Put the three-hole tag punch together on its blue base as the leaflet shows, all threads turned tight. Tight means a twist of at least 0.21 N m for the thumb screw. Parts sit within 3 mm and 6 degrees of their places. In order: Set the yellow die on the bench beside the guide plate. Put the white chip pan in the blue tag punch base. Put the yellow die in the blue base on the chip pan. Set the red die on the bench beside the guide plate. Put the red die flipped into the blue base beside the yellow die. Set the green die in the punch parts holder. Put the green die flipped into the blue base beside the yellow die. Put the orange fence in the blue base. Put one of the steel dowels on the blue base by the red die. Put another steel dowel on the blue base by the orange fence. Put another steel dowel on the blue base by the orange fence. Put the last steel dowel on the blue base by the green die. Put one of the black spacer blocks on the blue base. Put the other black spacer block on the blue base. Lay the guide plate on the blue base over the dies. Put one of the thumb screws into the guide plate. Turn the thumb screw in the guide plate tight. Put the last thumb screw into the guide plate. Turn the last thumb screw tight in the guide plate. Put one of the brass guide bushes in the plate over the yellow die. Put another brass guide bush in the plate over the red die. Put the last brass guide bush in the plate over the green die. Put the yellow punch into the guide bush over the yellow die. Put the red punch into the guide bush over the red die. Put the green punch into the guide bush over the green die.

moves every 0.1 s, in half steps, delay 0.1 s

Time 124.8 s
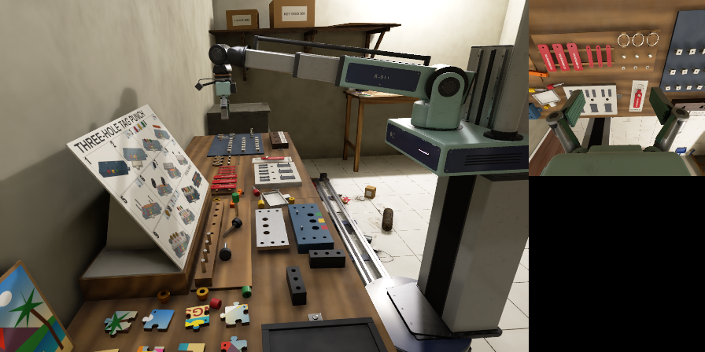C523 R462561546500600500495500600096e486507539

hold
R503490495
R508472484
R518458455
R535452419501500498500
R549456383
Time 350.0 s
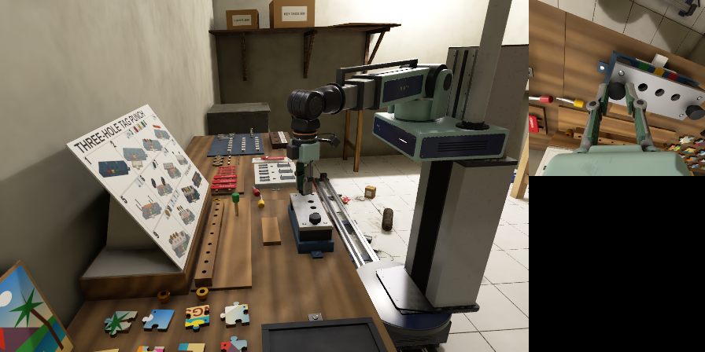C523 R526592443500600500540500408026e547534458

R500502500500596500500
R500502500500634500500
R500502500500654500500
R500502500500660500500
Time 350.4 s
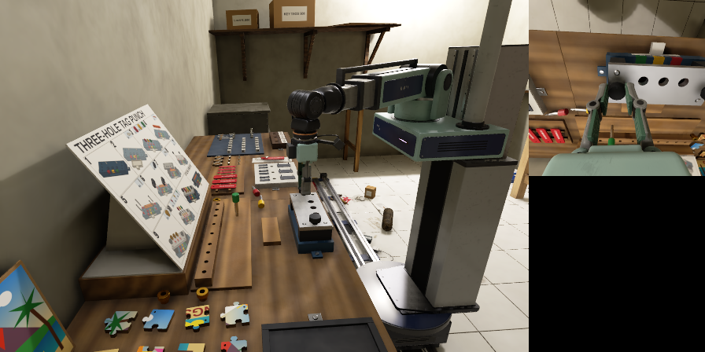C523 R526592443500600500503500400026e547534458

R500502500500664500500
R500502500500664500500
R499502502500664500500
R501502503500664500500
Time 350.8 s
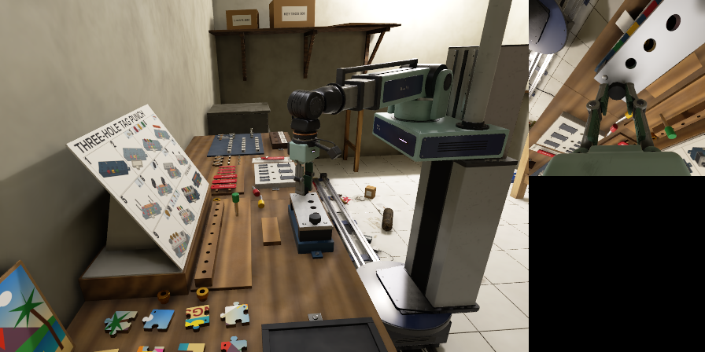C523 R526592443500600500426500433026e547534458

R501502503500664500500
R501502503500664500500
R501502503500662500500
R502502501500662500500
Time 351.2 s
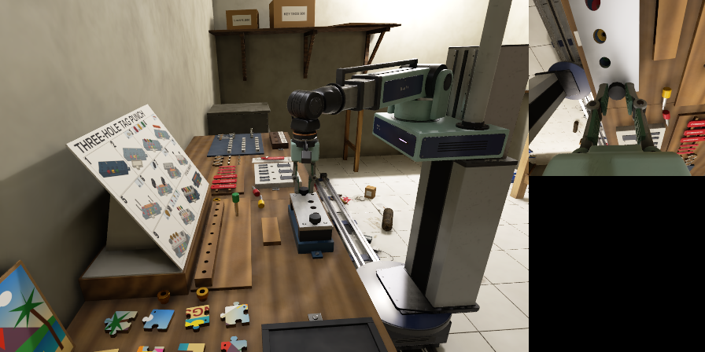C523 R526592443500600500401500515026e546534458

R502502501500664500500
R502502501500664500500
R502502501500664500500
R504502502500664500500
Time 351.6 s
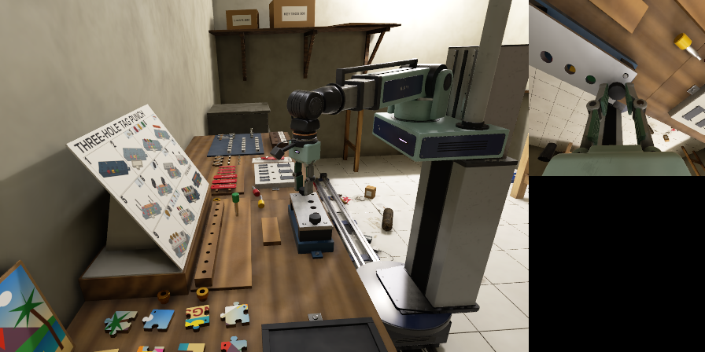C523 R526592443500600500449500586026e546534458

R504502502500664500500
R502502501500664500500
R502502501500662500500
R503502499500662500500
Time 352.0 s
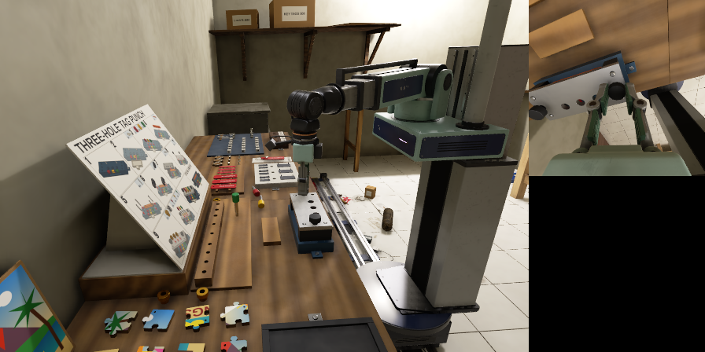C523 R526592443500600500534500594026e546534458

R503502499500656500500
R503502499500616500500
R503502499500570500500
hold
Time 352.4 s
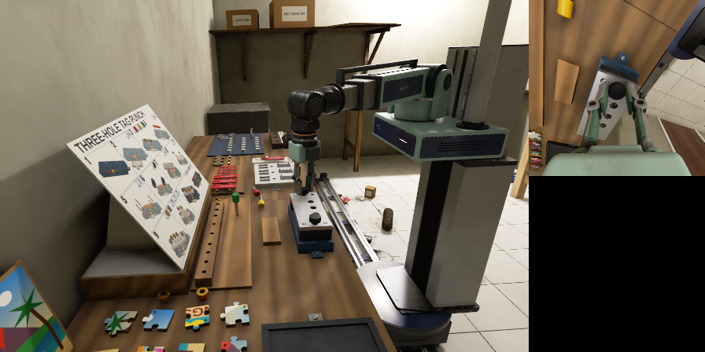C523 R526592443500600500591500541027e546534458

hold
hold
hold
R501502503500528500500
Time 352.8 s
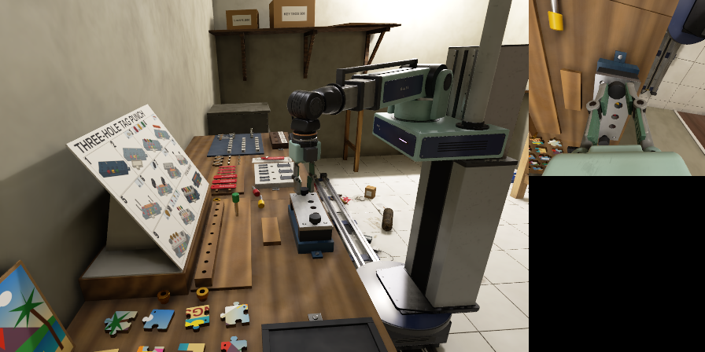C523 R526592443500600500596500528026e546534458

R501502503500556500500
R501502503500580500500
R502502501500586500500
R502502501500566500500
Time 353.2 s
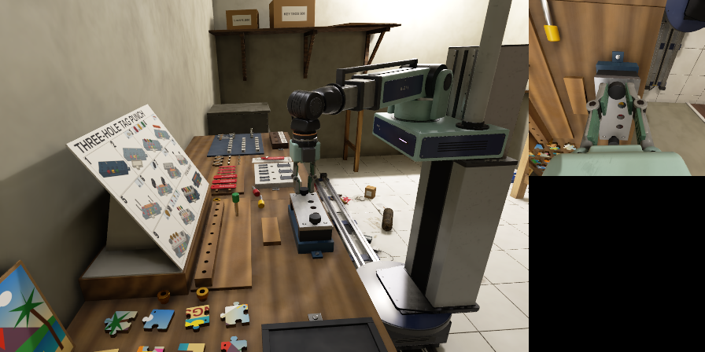C523 R526592443500600500600500508027e547534458

R502502501500540500500
hold
hold
hold
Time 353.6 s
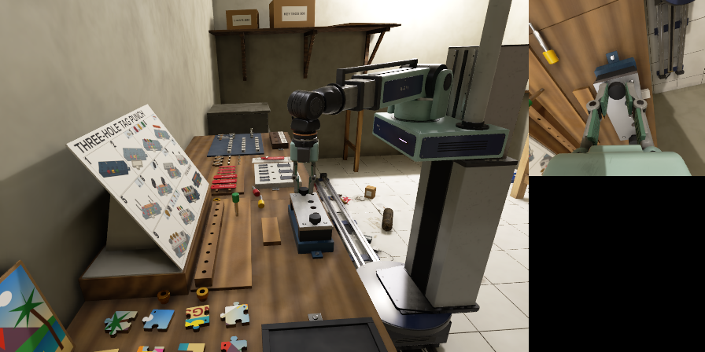C523 R526592443500600500598500480026e547534458

hold
R502502501500502500511
hold
hold
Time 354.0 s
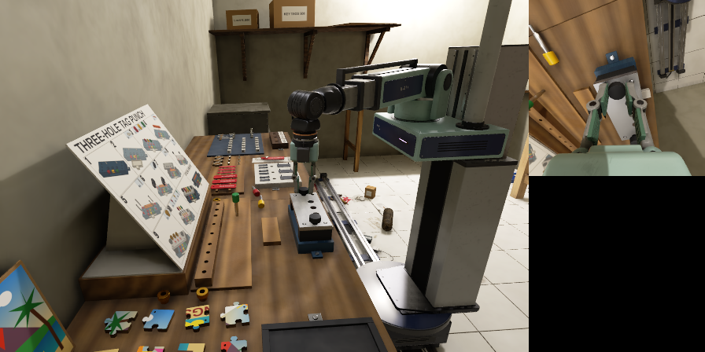C523 R526592443500600500598500479027e547534458

R500500500
hold
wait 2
R500482500
R495464502500498500489
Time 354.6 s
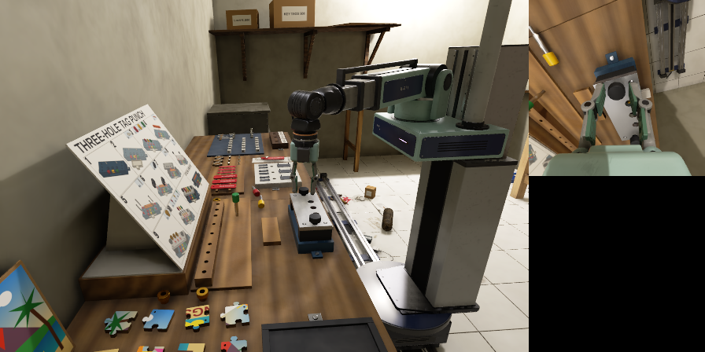C523 R526592443500600500598500479038e547535458

R472450510500484500500
R445450519500468500500
R425460527501444498500
R417470530500424500500
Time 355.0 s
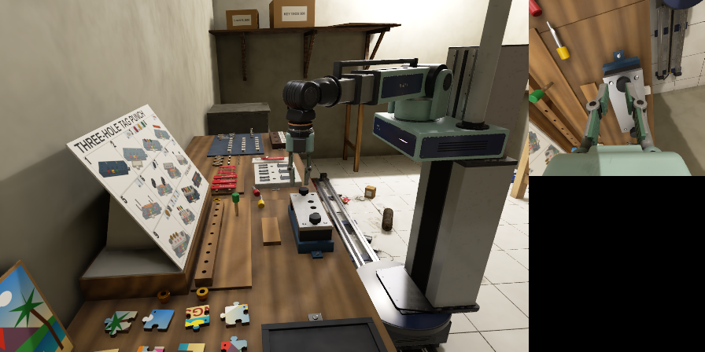C523 R522585445500600500599500488027e544529459

R420480529500408500500
R422486530500402500500
R425492527500398500500
R427494528500398500500
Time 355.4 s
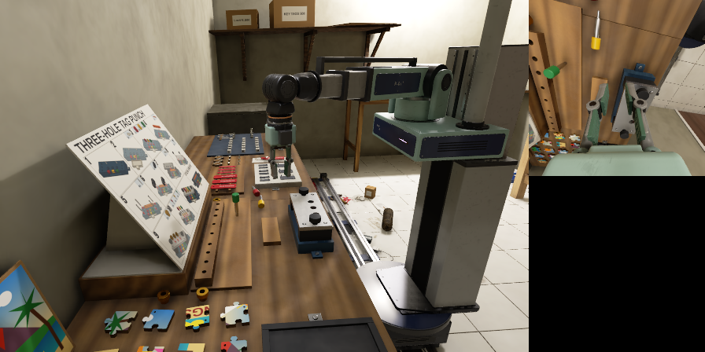C523 R509582449500600500594500535027e532526462

R430498527500396500500
R431498525500396500500
R431500525502396501500
R432502523502396501500
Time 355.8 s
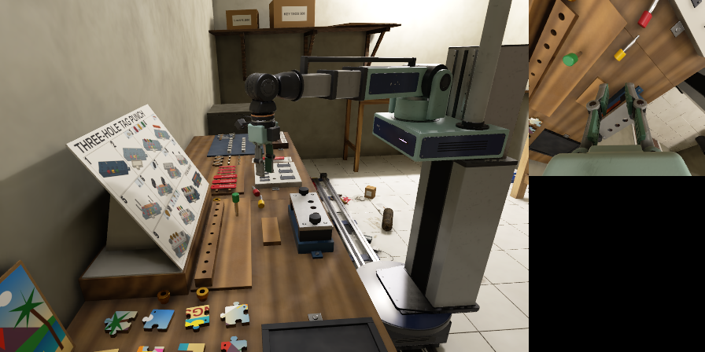C523 R498581453500600500561500579027e521525465

R434506524502396501500
R434508524500396500500
R434510524500396500500
R431512525500396500500
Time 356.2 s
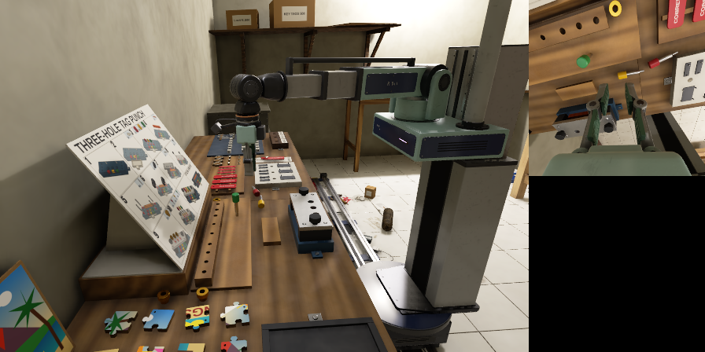C523 R487582457500600500509500600027e511526467

R431518525500396500500
R431522525500396500500
R430530527500398500500
R430536527500400500500
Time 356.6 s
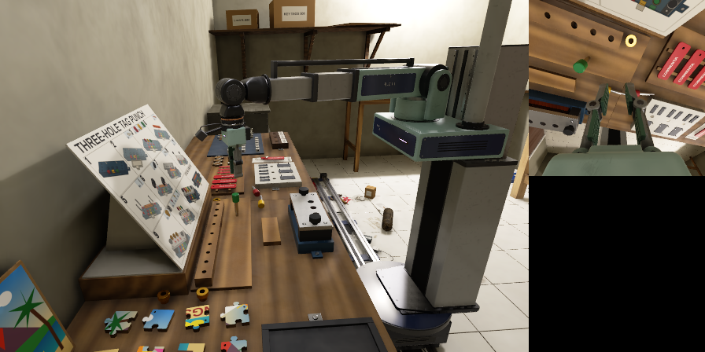C523 R477585461500600500455500589027e501528470

R433554526500410500500
R436568524499424502500
R453574517499450502500
R470568510
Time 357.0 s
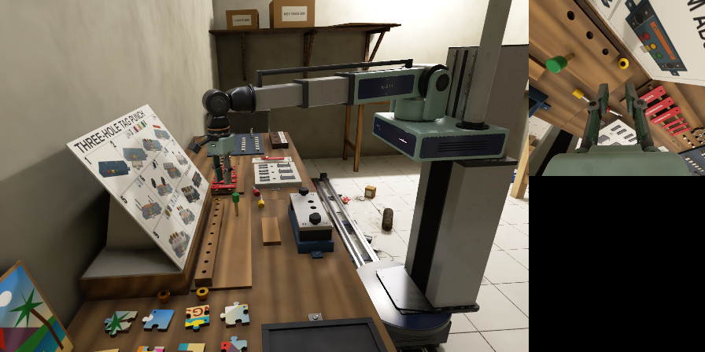C523 R466593465500600500419500558027e490534473

R488548505
hold
hold
hold
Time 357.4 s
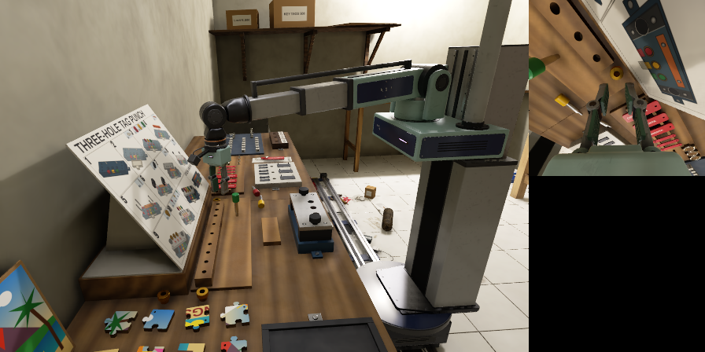C523 R464601466500600500415500552027e487542474

hold
R498510499
R497518496
R496526494
R495526493
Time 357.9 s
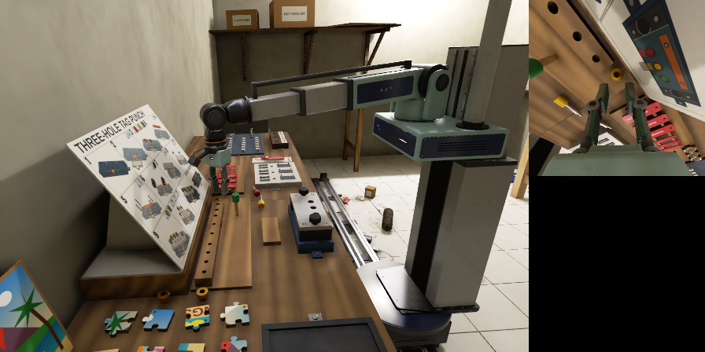C523 R463602466500600500415500552027e487543474

R494522490
R494518490
R494512490
R496506491
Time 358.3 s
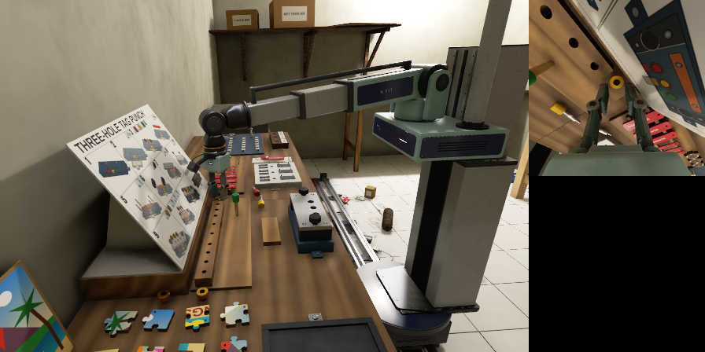C523 R463606464500600500415500552027e486546473

hold
hold
R496502498500498500489
hold
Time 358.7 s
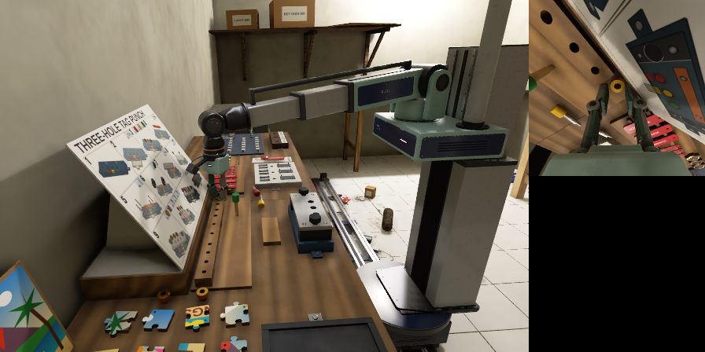C523 R462606463500600500415500553026e486547472

hold
hold
hold
hold
R498500499501500498500
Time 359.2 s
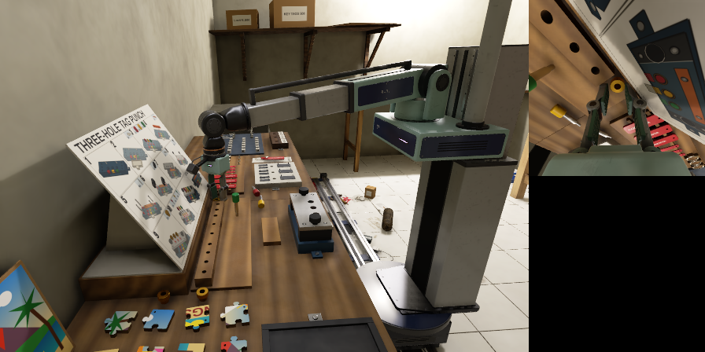C523 R462606463499600500415500552025e486547472

R500500500
hold
R500500500500500500491
hold
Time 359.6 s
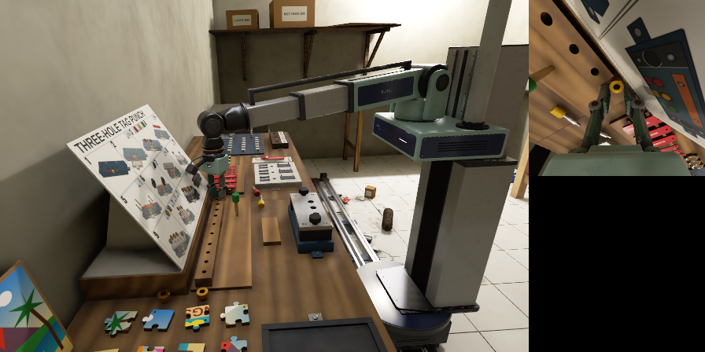C523 R462606463500600500415500552022e485547471

hold
R504482506
R510460507
R532432494
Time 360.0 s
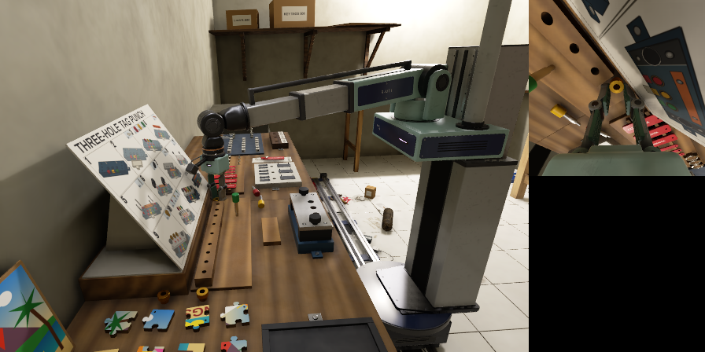C523 R462605463500600500415500552021e485547471

R558414474500498500500
R594416449
R621428431500496500500
R638446420500496500500
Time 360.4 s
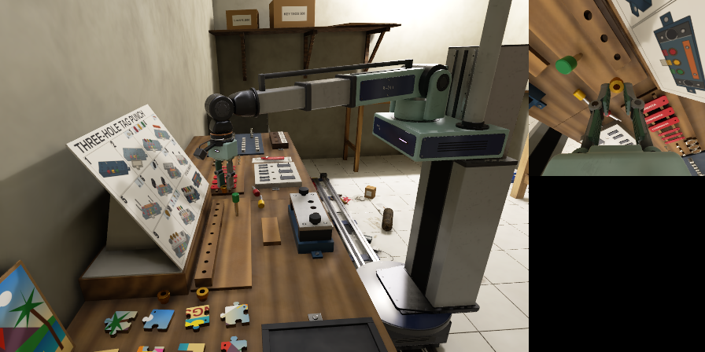C523 R472593459500600500414500551021e493537470

R647460416500496500500
R650472413500496500500
R653482412501496498500
R653488412499496497500
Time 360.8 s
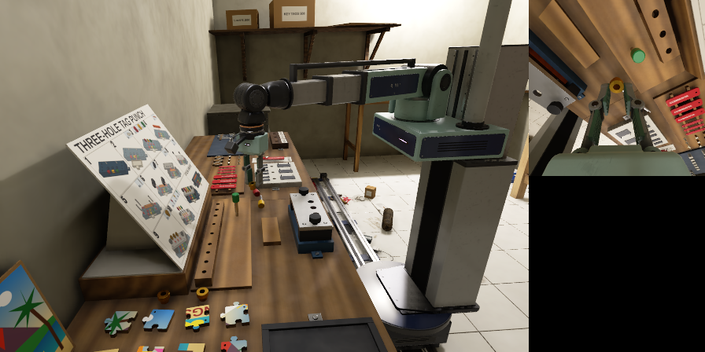C523 R494587446499600501413499549021e514530459

R651494411499496497500
R649500415498496499500
R640508419498496499500
R612520436498496499500
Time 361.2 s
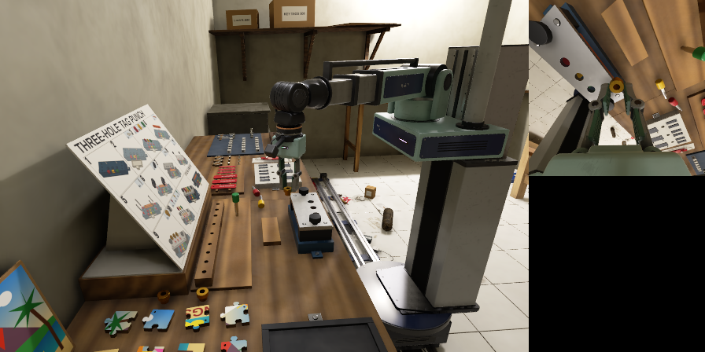C523 R518586432500600501412499547021e535529449

R576528456
R541524476
R520516488
hold
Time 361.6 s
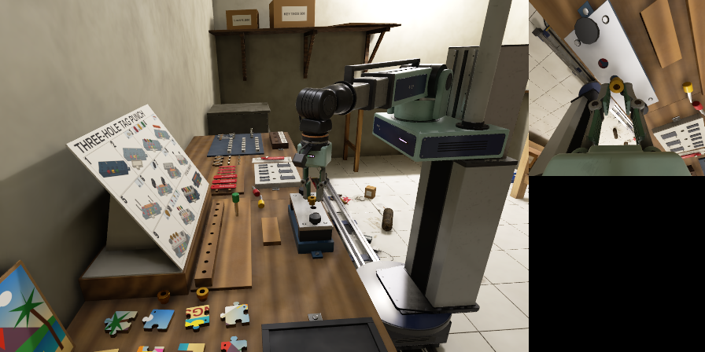C523 R531589426500600500411500546021e549532443

hold
R500500500
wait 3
R499504502
R499508502501498498500
R499510502
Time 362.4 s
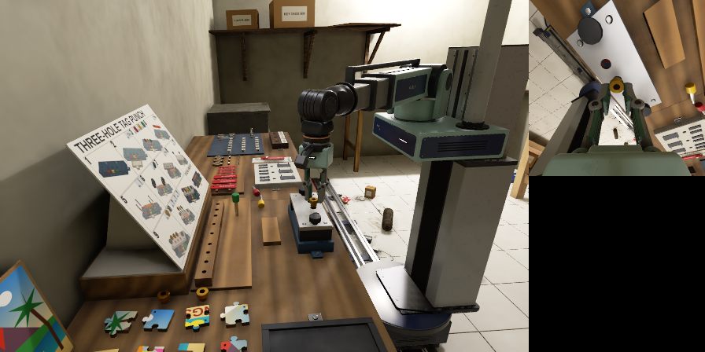C523 R531590425500600500411500546021e549533442

R499510502
R500508500
R500508500
hold
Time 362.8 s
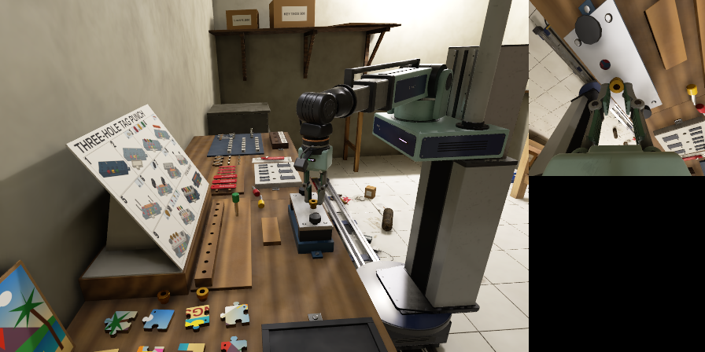C523 R531591426501600500411501545021e549534442

hold
R500504500
R500502500501500503500
hold
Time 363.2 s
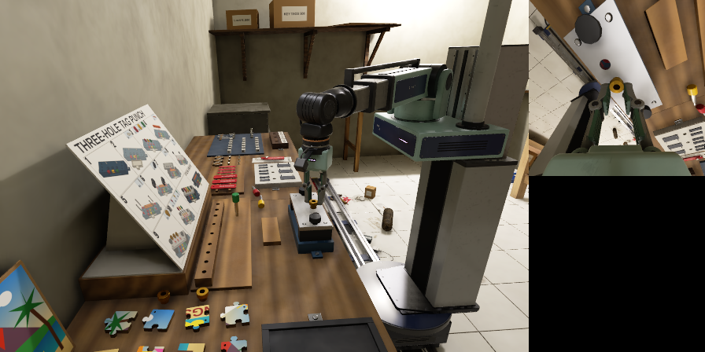C523 R531591426501600500411501545021e549534443

hold
R500504500
hold
hold
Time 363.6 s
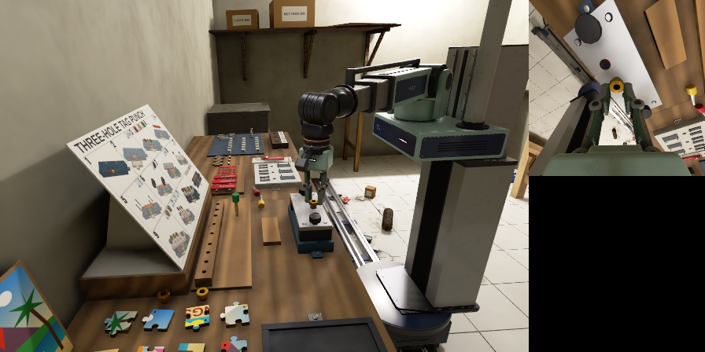C523 R531591426500600500411500545021e549534442

hold
hold
R500502500
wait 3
R500504500
hold
hold
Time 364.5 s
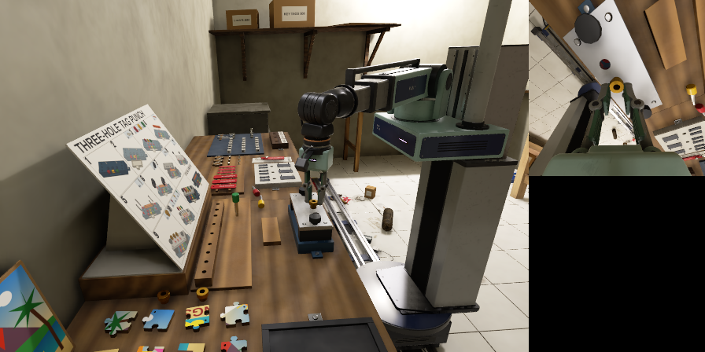C523 R531591426500600500411500545021e550534443

R500502500
R501498498
R501498498501500498500
R500496500
